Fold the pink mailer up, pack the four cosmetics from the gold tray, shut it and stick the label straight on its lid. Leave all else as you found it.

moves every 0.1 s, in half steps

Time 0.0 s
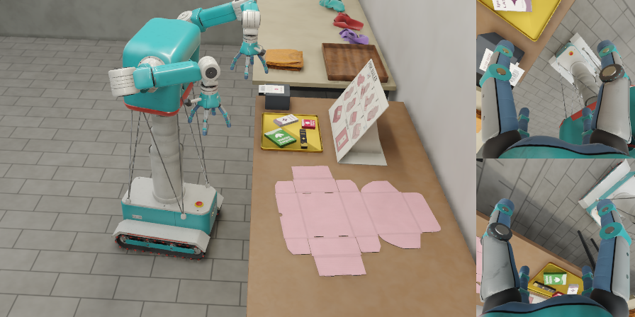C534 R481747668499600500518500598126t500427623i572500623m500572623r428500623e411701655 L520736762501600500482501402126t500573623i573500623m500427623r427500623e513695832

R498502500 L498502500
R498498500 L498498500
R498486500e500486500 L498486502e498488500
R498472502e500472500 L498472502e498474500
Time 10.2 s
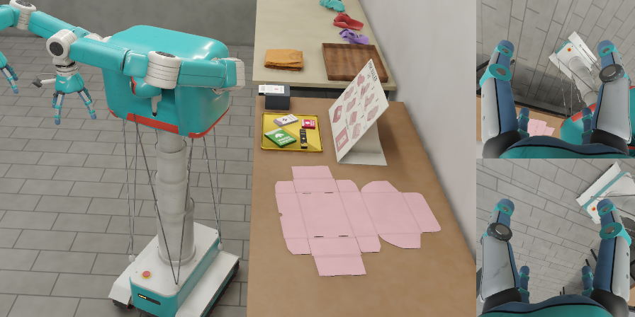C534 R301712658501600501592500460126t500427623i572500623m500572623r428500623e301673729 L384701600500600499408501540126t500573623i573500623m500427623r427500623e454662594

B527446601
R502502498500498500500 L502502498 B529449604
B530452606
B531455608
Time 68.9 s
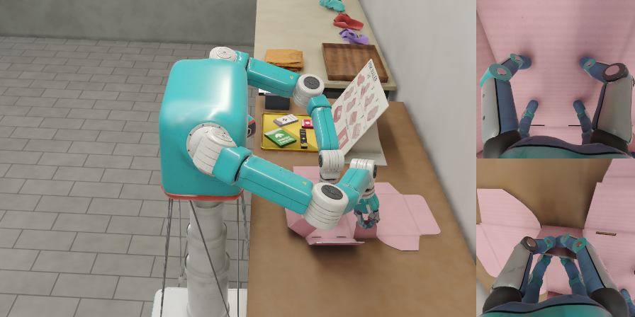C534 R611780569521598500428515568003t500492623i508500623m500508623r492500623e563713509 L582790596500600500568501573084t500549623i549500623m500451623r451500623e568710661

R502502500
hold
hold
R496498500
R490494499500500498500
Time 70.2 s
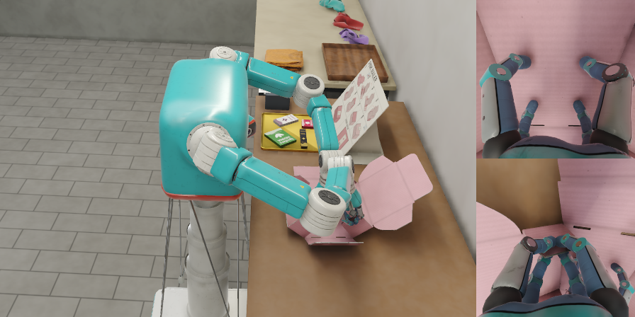C534 R598776569530595501430521568003t500492623i508500623m500508623r492500623e560711501 L582790596499600500569501572084t500549623i550500623m500451623r451500623e568710661

R456512500500500496500 Lt500500501i485500501
R456516500500500496500
R458522500500500498500
R460526500500498498500
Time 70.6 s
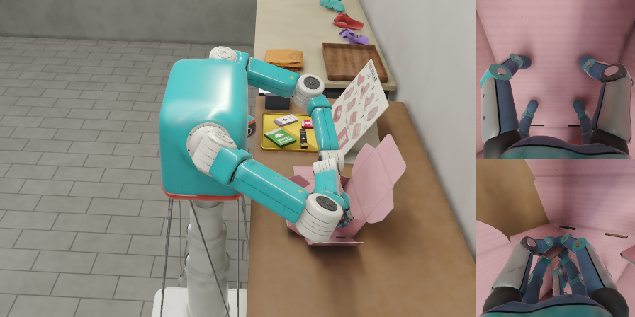C534 R590778569535594501432525569003t500492623i507500623m500508623r492500623e558714499 L582790596500600500569500572084t500549623i550500623m500451623r451500623e568710661

R466526498500498498500 Lr501500501
R474526499500500500500e496510498 Lt500501500
R482520499 Li484500500
hold
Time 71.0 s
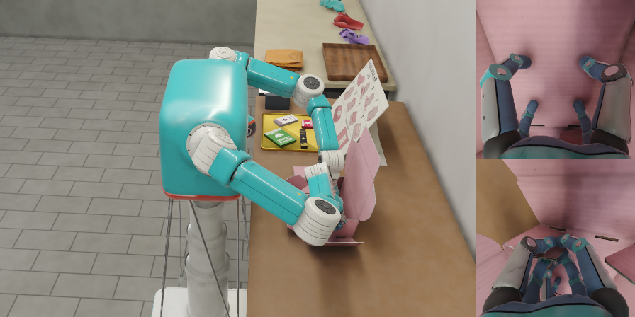C534 R587781569538593501432527569003t500492623i507500623m500509623r492500623e556716498 L582790596500600500569500572084t500549623i550500623m500451623r451500623e568710661

R492510500
hold
hold
R490512499
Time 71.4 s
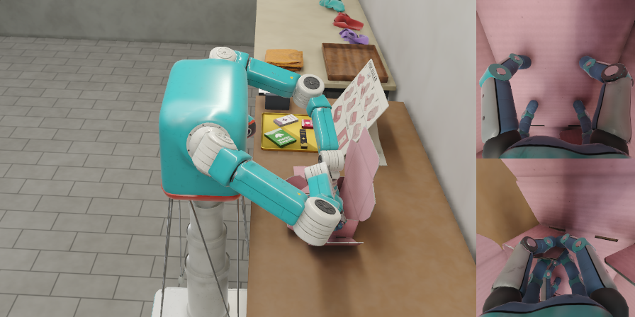C534 R587781569538593501432526569003t500492623i507500623m500509623r492500623e556716498 L582790596500600500569500572084t500549623i550500623m500451623r451500623e568710661

R488516499 Lr501500502
R488518499
R488516499
R490514499 Li483500501
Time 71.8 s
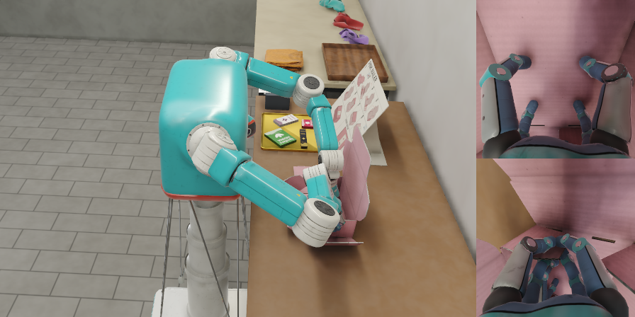C534 R586783569538593501432526569003t500492623i507500623m500509623r492500623e556717498 L582790596500600500569500572084t500549623i549500623m500451623r451500623e568710661

hold
hold
hold
R492512500 Lr501500501
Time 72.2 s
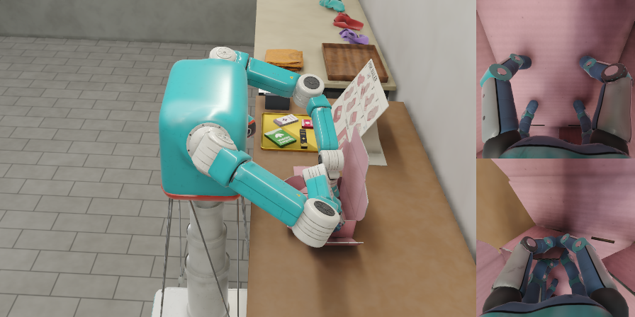C534 R586783569538593501432526569003t500492623i507500623m500509623r492500623e556717498 L582790596500600500569501572084t500549623i549500623m500451623r451500623e568710661

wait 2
Li483500500
hold
L498524506t500505500i488500501m500495500r496500501
L493484524t500514500i496500503m500489500r488500501
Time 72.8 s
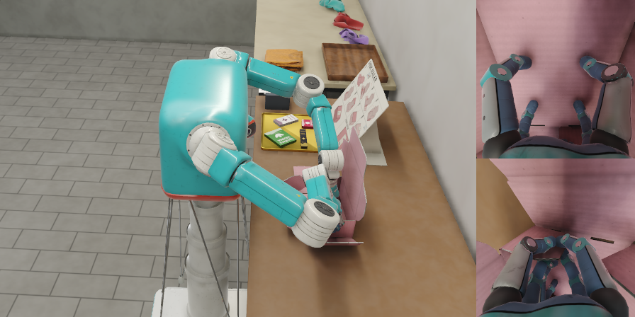C534 R585783569537593501432526569003t500492623i507500623m500509623r492500623e556717498 L581790596500600500569501572085t500550623i548500623m500451623r450500623e568710662

L488436543t500515499i499500503r487500500
L483406545492500500500t500507500i511500501r492500500
L478408541482500499500i514500498r498500499
L474418539466500498500t500497500i512500497
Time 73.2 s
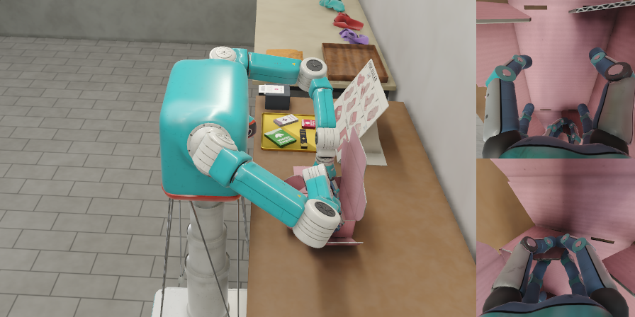C534 R585783569537593502432526569003t500493623i507500623m500509623r492500623e556717498 L578774605500600493569505573107t500562623i551500625m500441623r439500624e571699677

L468424538452500499500i508500498
L464438534446500499500e472496637
L466454526444500499500e461514626
L467470522442502497500i501500500e449534617
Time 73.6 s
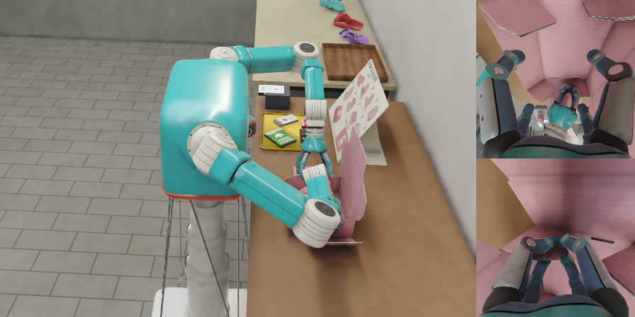C534 R585783569537593502432526569003t500493623i507500623m500509623r492500623e556717498 L571759611502589455569531565105t500559623i559500624m500441623r440500623e566697706

L467480522440504495500e440544611
L465492522436506490500e428558602
L465502520435506488500e423560588
Rm501484490r514500491 L471506514446506491500e441542559
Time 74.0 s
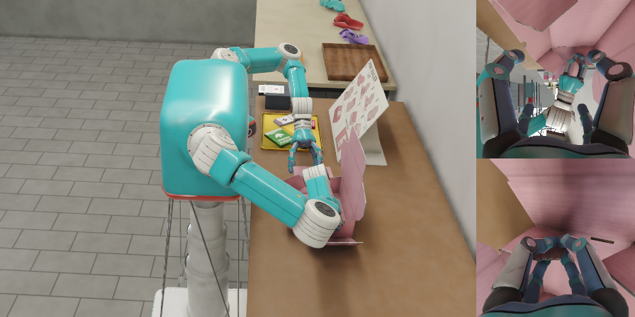C534 R585783569537593502432526569003t500493623i507500623m500509623r492500623e556717498 L564756615504559419574552542105t500559623i559500624m500441623r440500623e551709727

L477508509460504494500e468516528
L484512505466504494500e500476508
L486514507466502492500e527444487
L487514513457500488500e527464479
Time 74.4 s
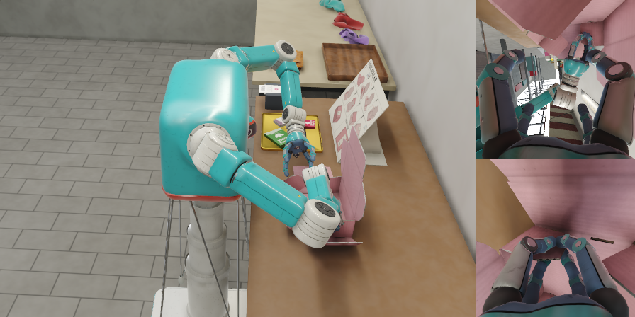C534 R585783569537593502432526569003t500493623i507500623m500509623r492500622e556717498 L560757617505535406578557525105t500559623i559500624m500441623r440500623e549705730

L471512512447508489500e513514483
L483520509464506494500e505532488
L502524504e507518486
L514522499498500498500
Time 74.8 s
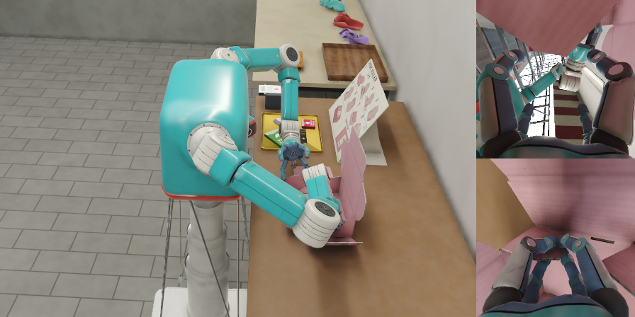C534 R585783569537593502432526569003t500493623i507500623m500509623r492500622e556717498 L557760619502510401581557508105t500559623i559500624m500441623r440500623e551709727

L516518499
L514514501
Rm501484490r513500493 L514510501500500502500
L520502501
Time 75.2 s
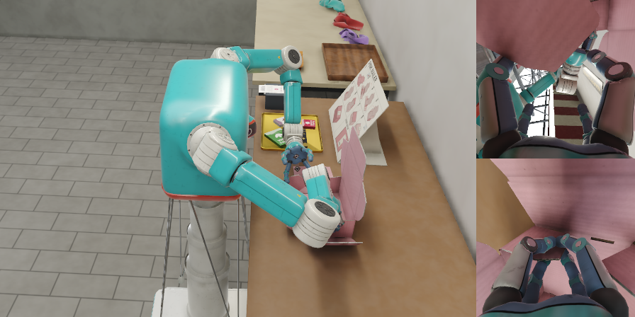C534 R585783569537593502432526569003t500493623i507500623m500509623r492500622e556717498 L560763619502509400582557507105t500559623i559500624m500441623r440500623e553709724

L528496504500498502500
L536494506500498502500i501500499
L538498506i502500499
L538502504502500500500
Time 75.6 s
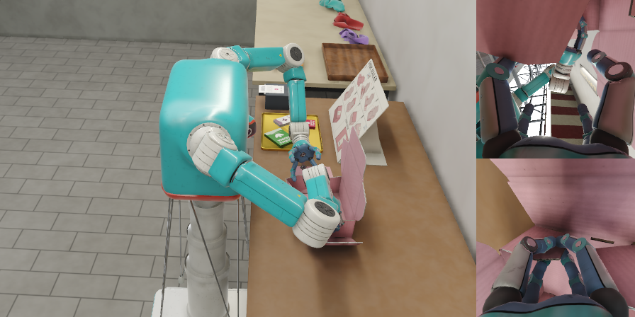C534 R585783569537593502432526569003t500493623i507500623m500509623r492500622e556717498 L567761619503509400580559508105t500559623i557500624m500441623r440500623e555706723

L538504504502500502500i504500499
L538508504
L536512502500500500500i505500499
L536516502i505500499
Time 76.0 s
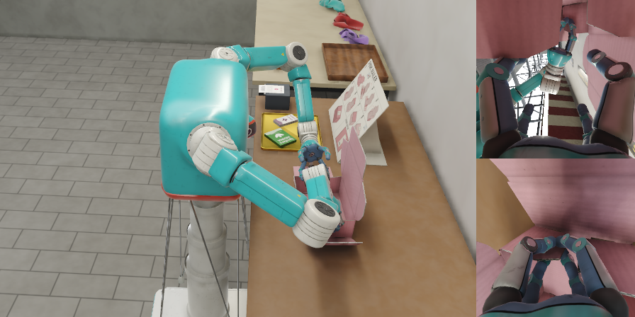C534 R585783569537593502432526569003t500493623i507500623m500509623r492500622e556717498 L575761620502510400579561508105t500559623i557500623m500441623r440500623e558703719

L534516502500500500500i506500499
L520514501i507500499
hold
L502510502i507500498
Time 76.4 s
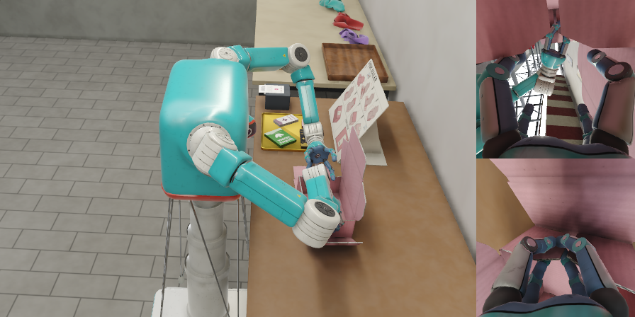C534 R585783569537593502432526569003t500493623i507500623m500509623r492500622e556717498 L579763620502509400578562508105t500559623i558500624m500441623r440500623e560703717

hold
Li508500498
L504510502
L508512502500498498500i509500498
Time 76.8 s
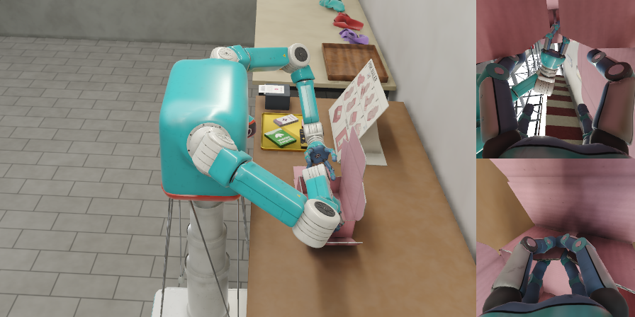C534 R585783569537593502432526569003t500493623i507500623m500509623r492500622e556717498 L579763620502509400578563508105t500559623i558500624m500441623r440500623e560703716

L510514503
L510514503500500498500
L508516502i509500497
Rm501483489
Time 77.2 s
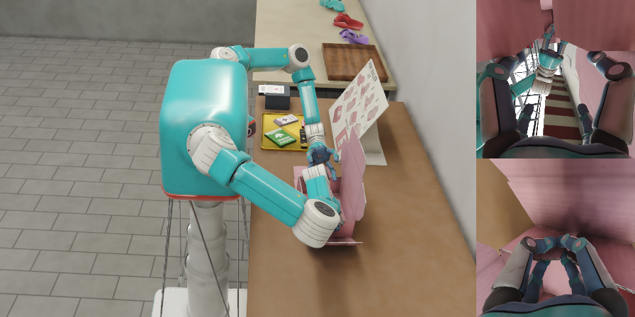C534 R585783569537593502432526569003t500493623i507500623m500509623r492500622e556717498 L581763620502509400576564508105t500559623i558500624m500441623r440500623e560703715

L496514504
L490514503500500496500i510500497
L490516503500500502500i511500497
L494520504500500508500i513500496
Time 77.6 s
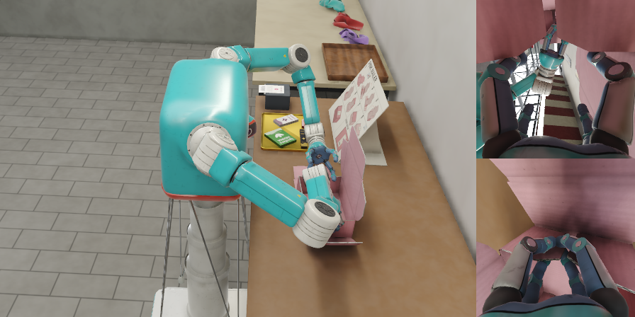C534 R585783569537593502432526569003t500493623i507500623m500508623r492500622e556717498 L580763620502509400576565508105t500559623i555500624m500441623r440500623e560703716

L498522502499498510500i515500496
L500524502502498508500i517500496
L498526504502498506500i518500495
L496526506t500503500i519500495
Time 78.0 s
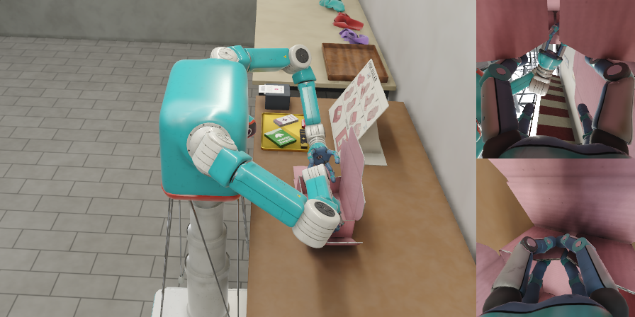C534 R585783569537593502432526569003t500493623i507500623m500509623r492500622e556717498 L581764620502509400571570508102t500556624i555500624m500441623r440500623e561704715

L494526506i519500494
Lt500506499i520500494
Lt500506499i521500493
Lt500507499i522500493
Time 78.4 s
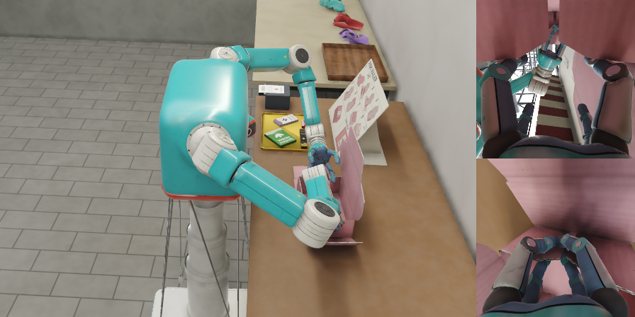C534 R585783569537593502432526569003t500493623i507500623m500509623r492500622e556717498 L581764620502509400571570508102t500556624i555500624m500441623r440500623e561704715

Rt500508495i488500493m501487492r509500495 Lt500508498i523500492
Rt500503499i496500498m500495498r503500499 Lt500508498
Rt500499500i501500500m500501500r499500500 Lt500508498i524500492
Rt500498500i502500500m500502500r498500500 Lt500508498i525500491
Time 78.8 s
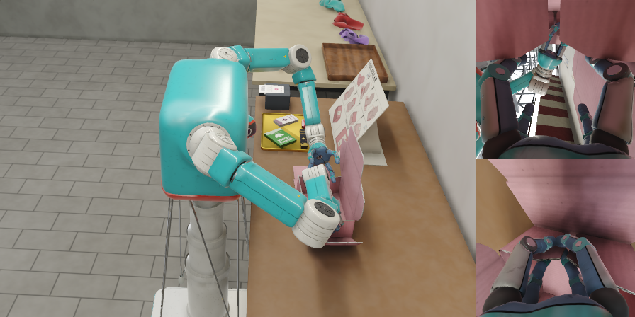C534 R585783569537593502432526569004t500492623i508500623m500509623r492500623e556717498 L581764620502509400571570508103t500558624i556500624m500441623r440500623e561704715

Rt500497500i503500500m500503500r497500500 Lt500508498
Rt500496500i504500500m500504500r496500500 Lt500509498i526500491
Rt500487500i514500500m500513500r487500500 Li526500490
Rt500483499i517500499m500517499r484500500
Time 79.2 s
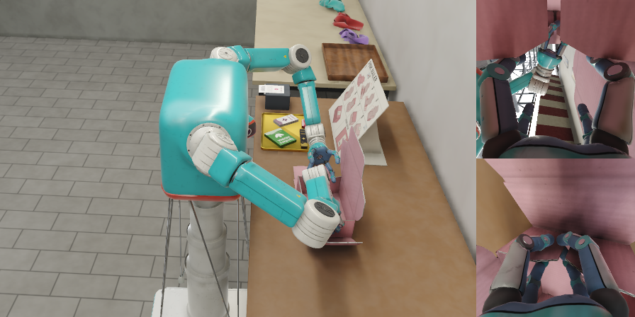C534 R585784568536593501432525568014t500486623i513500623m500514623r487500623e556717498 L581764619502509400571570508105t500559623i558500624m500441623r440500623e561703715

Rt500488500i513500500m500512500r488500500 Lt500508497i525500490
Rt500495500i507500500m500506500
Lt500508497
Li524500490
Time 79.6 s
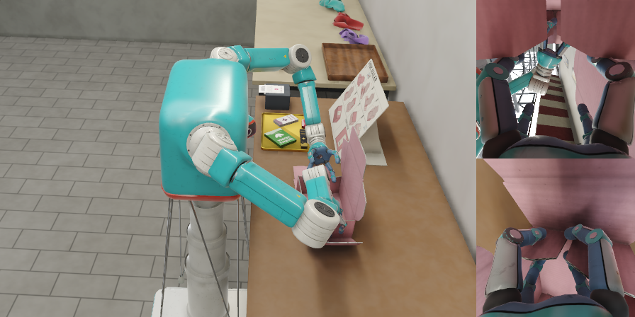C534 R585784568536593501432525568037t500475623i525500623m500525623r475500623e556717498 L581763619502509400571570508105t500559623i559500624m500441623r440500623e561703715

R502498500
R500480500 Li524500490
R500458500
R498446496500500502500 Lt500508499
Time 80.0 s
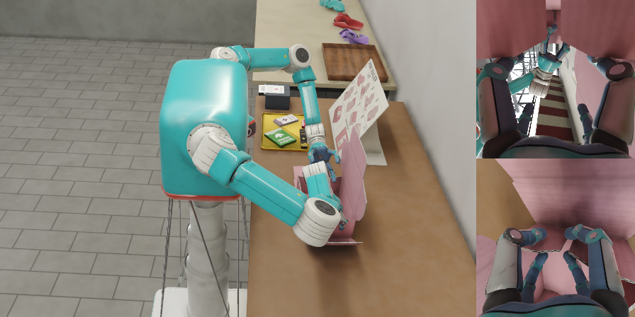C534 R585779568536593501432525568037t500475623i525500623m500525623r475500623e556715497 L581763619502509400571570508105t500560622i560500623m500441623r440500623e561703715

R499444490500500506500
R495442474499500514500 Lt500508499
R492442458499500522500e488438463
R492440435498500532500e476434455
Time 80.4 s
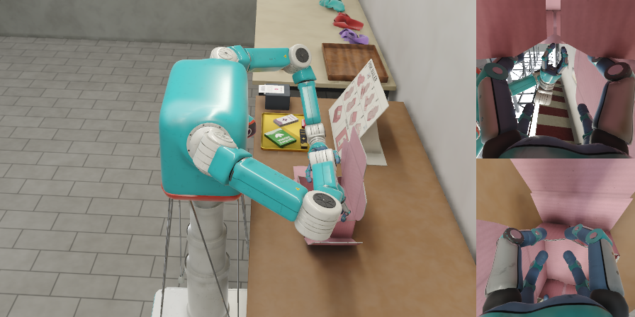C534 R583766562527596501430519568037t500475623i525500623m500525623r475500623e555704492 L581763619502509400571570508106t500561623i560500623m500441623r440500623e561703715

R488440421500500538500e461442444
R489454411510500535500e443456437
R493476403519500527500e424466426
R498504396529498518500
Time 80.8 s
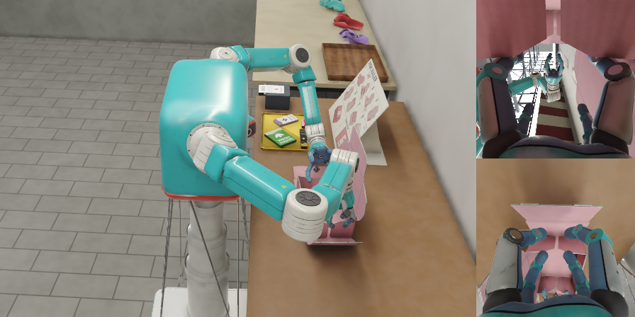C534 R581756543503600508427497569037t500475623i525500623m500525623r475500623e543694478 L581763619502509400571570508106t500561623i560500623m500441623r440500623e561703715

R500526392540498508500 Li523500490
R502536390544498502500 Lt500506498
R504534396540500500500
R504522436524500499500
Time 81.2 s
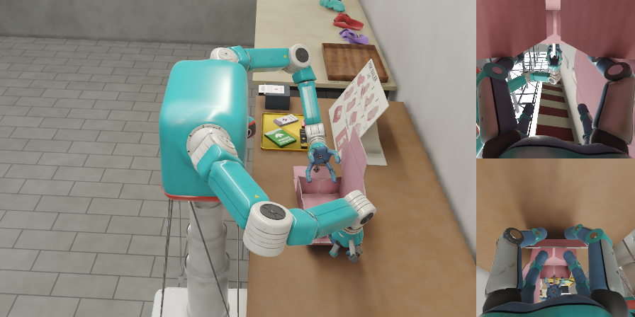C534 R581762520499593537428473564037t500475623i525500623m500525623r475500623e522693465 L581763619502509400571570508106t500560623i560500623m500441623r440500623e561703715

R501508478
R502502500
hold
R500504502500500500500 Li523500491
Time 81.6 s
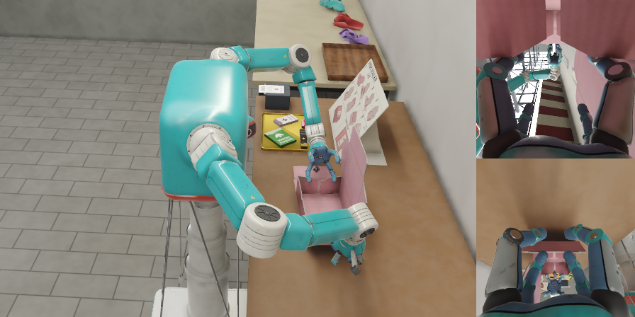C534 R581762518499591541428471563037t500475623i525500623m500525623r475500623e520693464 L581763619502509400571570508106t500560623i560500623m500441623r440500623e561703715

hold
hold
R500552494502500500500
R501600488506500500500
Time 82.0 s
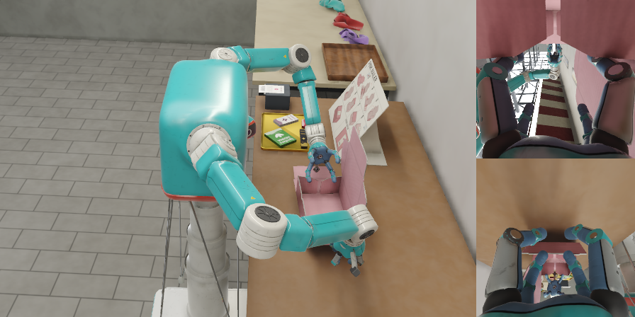C534 R581767517499591541428471563037t500475623i525500623m500525623r475500623e521695464 L581763620502509400571570508106t500560623i560500623m500441623r440500623e561703715

R500614500508500500500
R501598520508500500500
R499564554520500499500
R497528582536500500500
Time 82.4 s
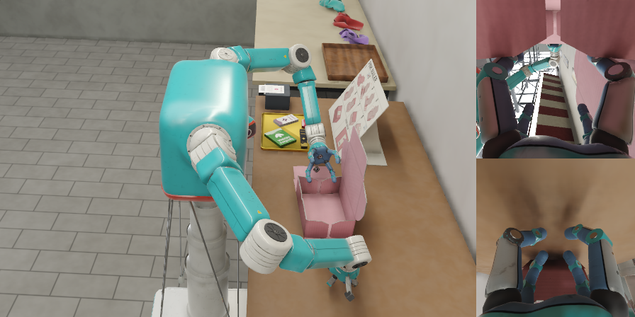C534 R581786522498586550428464559037t500475623i525500623m500525623r475500623e524709467 L581763619502509400571570508106t500560623i560500623m500441623r440500623e561703715

R497496586550500501500 Lt500507498
R500474576556500501500 Li522500491
R499464556544500500500
R500464542526500499500
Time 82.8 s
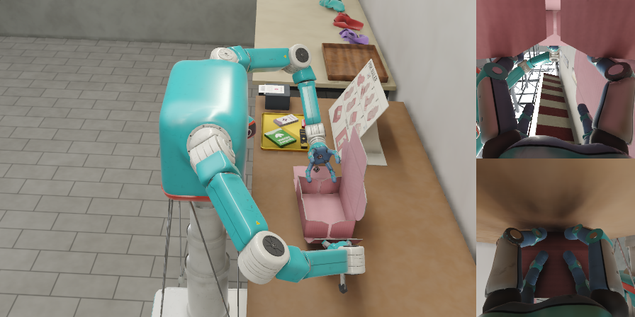C534 R581782539498563578428445543037t500475623i525500623m500525623r475500623e522719469 L581763619502509400571570508106t500560623i560500623m500441623r440500623e561703715

R500464540516500501500
R498466542512500501500
R500470542508500500500
R500474544504500500500r500500501 Li522500492
